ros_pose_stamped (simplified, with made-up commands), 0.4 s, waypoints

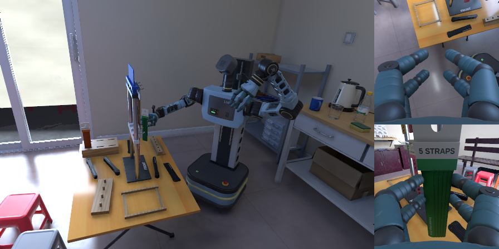R 402 -420 675, 98 21 2, 21 -98 1, 35, tips 18 -25 130, 19 26 131, -19 26 131, -19 -25 130. L 487 223 972, 33 -44 -84, -80 -60 0, 22, tips 19 19 131, 19 -19 131, -19 -20 131, -19 19 130. Base. Camera 1459 557 1303, -78 -47 -40, -54 84 6
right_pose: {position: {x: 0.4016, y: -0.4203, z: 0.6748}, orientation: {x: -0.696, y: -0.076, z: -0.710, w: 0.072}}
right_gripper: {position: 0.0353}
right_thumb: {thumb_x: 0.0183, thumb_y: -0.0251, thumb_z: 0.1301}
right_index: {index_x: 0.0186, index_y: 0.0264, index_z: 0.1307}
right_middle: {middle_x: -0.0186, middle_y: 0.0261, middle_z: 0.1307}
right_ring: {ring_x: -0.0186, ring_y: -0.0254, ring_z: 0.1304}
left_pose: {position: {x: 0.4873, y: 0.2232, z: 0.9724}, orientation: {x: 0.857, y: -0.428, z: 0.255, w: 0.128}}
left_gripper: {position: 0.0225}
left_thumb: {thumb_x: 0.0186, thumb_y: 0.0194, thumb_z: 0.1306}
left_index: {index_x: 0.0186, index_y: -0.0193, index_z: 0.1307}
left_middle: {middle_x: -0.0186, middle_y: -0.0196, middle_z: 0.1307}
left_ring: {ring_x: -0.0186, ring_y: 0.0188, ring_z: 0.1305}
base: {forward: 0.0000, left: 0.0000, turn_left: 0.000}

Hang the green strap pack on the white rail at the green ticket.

right_pose: {position: {x: 0.4021, y: -0.4199, z: 0.6747}, orientation: {x: -0.697, y: -0.074, z: -0.710, w: 0.070}}
right_gripper: {position: 0.0213}
right_thumb: {thumb_x: 0.0183, thumb_y: -0.0020, thumb_z: 0.1220}
right_index: {index_x: 0.0186, index_y: -0.0105, index_z: 0.1137}
right_middle: {middle_x: -0.0186, middle_y: -0.0108, middle_z: 0.1137}
right_ring: {ring_x: -0.0186, ring_y: 0.0100, ring_z: 0.1139}
left_pose: {position: {x: 0.4880, y: 0.2228, z: 0.9721}, orientation: {x: 0.859, y: -0.426, z: 0.256, w: 0.126}}
left_gripper: {position: 0.0229}
left_thumb: {thumb_x: 0.0187, thumb_y: 0.0197, thumb_z: 0.1304}
left_index: {index_x: 0.0186, index_y: -0.0201, index_z: 0.1310}
left_middle: {middle_x: -0.0186, middle_y: -0.0195, middle_z: 0.1308}
left_ring: {ring_x: -0.0186, ring_y: 0.0188, ring_z: 0.1304}
base: {forward: 0.0545, left: 0.0962, turn_left: -0.185}
